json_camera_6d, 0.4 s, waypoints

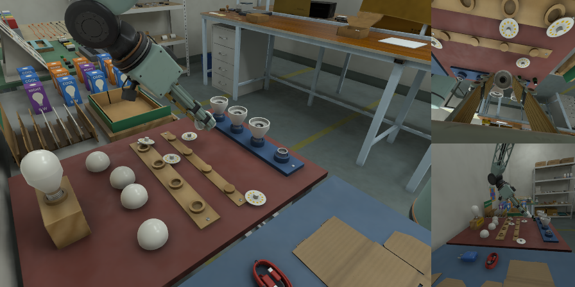R -44 -71 705, 51 46 73, -61 -40 68, 56. Base. Camera 436, 0 -82 -57
{"arm": {"position": [-0.044, -0.071, 0.705], "rotation": [-0.608, 0.790, -0.078, -0.612, -0.405, 0.679], "gripper": 0.056}, "base": [0.000, 0.000, 0.000]}

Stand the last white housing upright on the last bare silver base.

{"arm": {"position": [0.037, -0.116, 0.640], "rotation": [-0.710, 0.599, -0.371, -0.654, -0.366, 0.662], "gripper": 0.052}, "base": [0.000, 0.000, 0.000]}
